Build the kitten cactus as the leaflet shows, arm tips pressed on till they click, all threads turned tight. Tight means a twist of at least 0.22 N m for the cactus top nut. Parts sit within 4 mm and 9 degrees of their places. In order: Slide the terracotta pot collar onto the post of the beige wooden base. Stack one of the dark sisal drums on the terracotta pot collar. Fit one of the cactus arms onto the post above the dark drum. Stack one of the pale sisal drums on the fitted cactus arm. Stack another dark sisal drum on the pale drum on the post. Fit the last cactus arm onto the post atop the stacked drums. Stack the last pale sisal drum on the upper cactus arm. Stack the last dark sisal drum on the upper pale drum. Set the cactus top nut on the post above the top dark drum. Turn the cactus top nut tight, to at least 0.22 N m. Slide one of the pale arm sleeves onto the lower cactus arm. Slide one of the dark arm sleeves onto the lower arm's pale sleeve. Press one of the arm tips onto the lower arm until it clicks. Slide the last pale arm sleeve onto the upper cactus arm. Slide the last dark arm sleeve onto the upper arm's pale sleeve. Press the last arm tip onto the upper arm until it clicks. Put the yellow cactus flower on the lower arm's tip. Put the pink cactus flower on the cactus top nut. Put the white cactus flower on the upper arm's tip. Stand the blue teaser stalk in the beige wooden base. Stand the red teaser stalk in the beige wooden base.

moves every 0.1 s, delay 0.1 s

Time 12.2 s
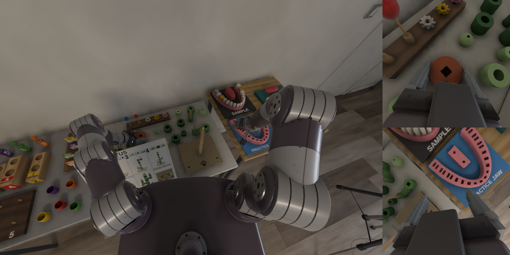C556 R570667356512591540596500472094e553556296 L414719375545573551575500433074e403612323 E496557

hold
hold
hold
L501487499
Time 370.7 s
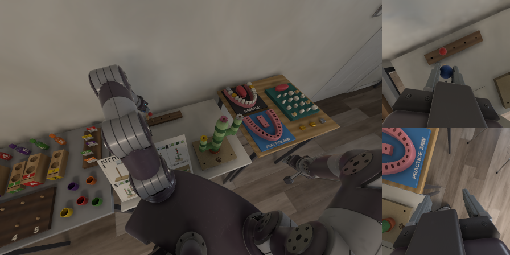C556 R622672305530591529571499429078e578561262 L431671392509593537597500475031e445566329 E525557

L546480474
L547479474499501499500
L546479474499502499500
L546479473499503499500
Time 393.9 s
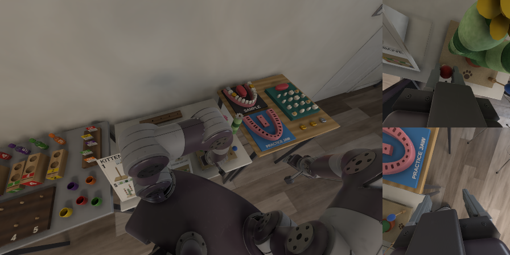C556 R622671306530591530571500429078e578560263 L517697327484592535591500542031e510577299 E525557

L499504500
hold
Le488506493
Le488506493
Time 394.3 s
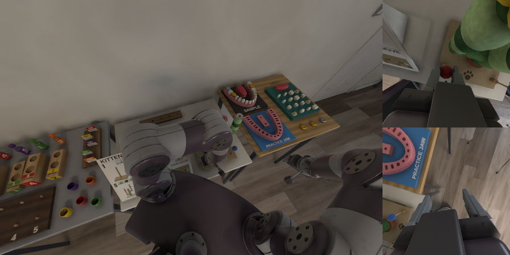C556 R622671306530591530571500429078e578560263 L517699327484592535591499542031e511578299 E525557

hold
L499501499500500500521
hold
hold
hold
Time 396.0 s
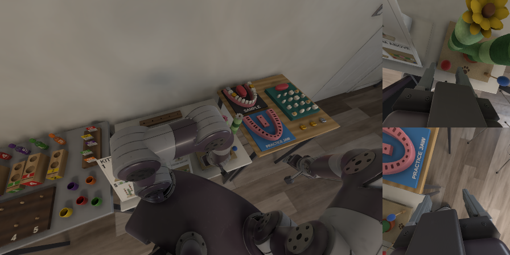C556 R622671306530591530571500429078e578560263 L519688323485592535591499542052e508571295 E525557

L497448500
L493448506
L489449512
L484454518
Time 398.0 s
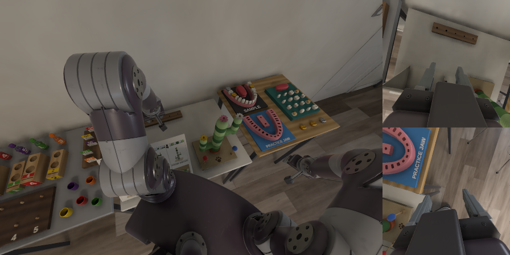C556 R622671306530591530571500429078e578560263 L451648361484591538591499541052e467538296 E525557

L482538524501513501500
L489531519501509501500
L494522513501505501500
L498510507
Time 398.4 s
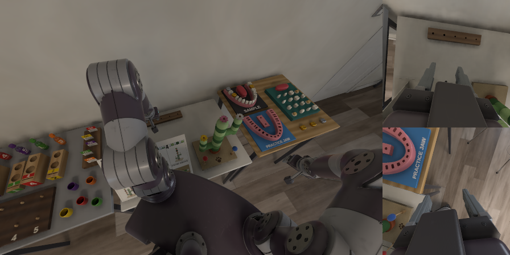C556 R622671305530591530571499429078e578560262 L445663369489591540596500527052e461550310 E525557

L499502502
hold
hold
hold
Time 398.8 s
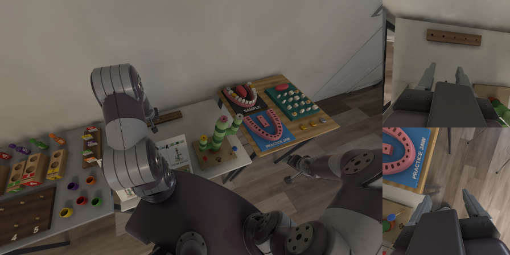C556 R622671306530591530571499429078e578560262 L444665371489591541597500526052e460554311 E525557

hold
hold
hold
hold
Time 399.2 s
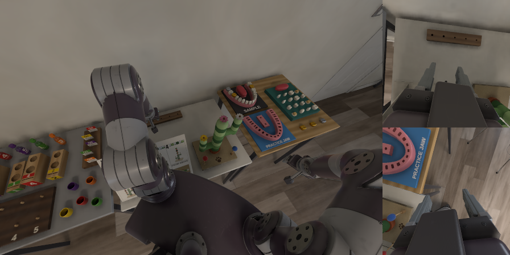C556 R622671305530591530571499429078e578560262 L444665371489591541597500526052e460554311 E525557

hold
hold
hold
hold
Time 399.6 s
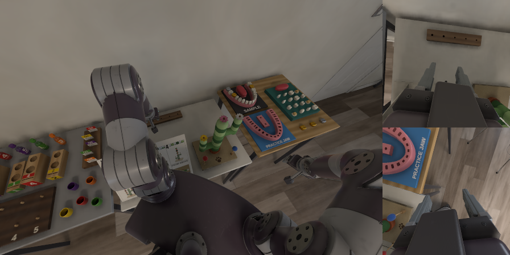C556 R622671306530591530571499429078e578560262 L444665371489591541597500526052e460554311 E525557

done
